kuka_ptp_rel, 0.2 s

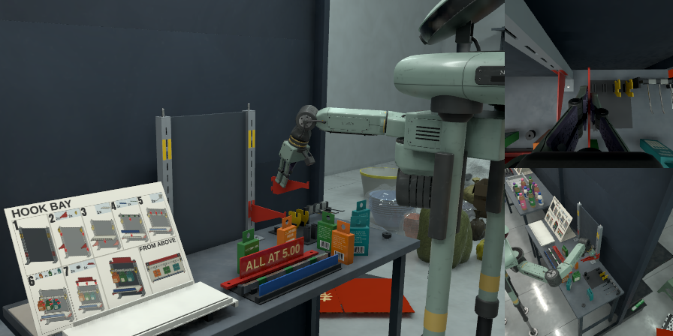R joints 68 104 -86 99 -89 71 -146, 817 -154 201, 42 -1 -91, -1 -100 0, 3. Torso joints 616. Base. Camera -334 1077 575, 71 -67 -19, -69 -73 0

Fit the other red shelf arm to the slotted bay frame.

PTP_REL {A1 -3.03, A2 0.87, A3 0.50, A4 3.12, A5 -0.64, A6 1.00, A7 6.00}
GRIP(0.0)
